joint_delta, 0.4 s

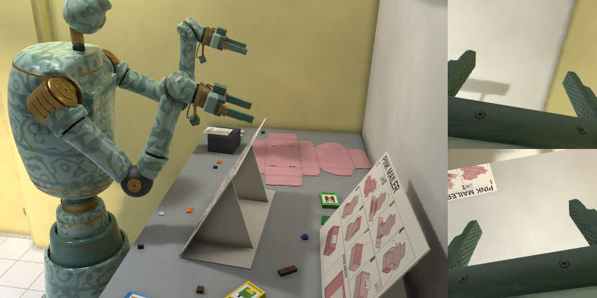R joints 47 7 -10 123 37 -110 48, 606 -217 1139, 94 0 -34, 0 100 0, 110. L joints 64 9 -7 119 51 -126 56, 606 232 1237, 95 0 -32, 0 100 -1, 110. Torso joints 299. Base. Camera 555 -1314 1495, -1 92 -39, 100 1 -1

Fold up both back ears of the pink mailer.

R500500500500500499500500 L500500501500501500500500 B535555502
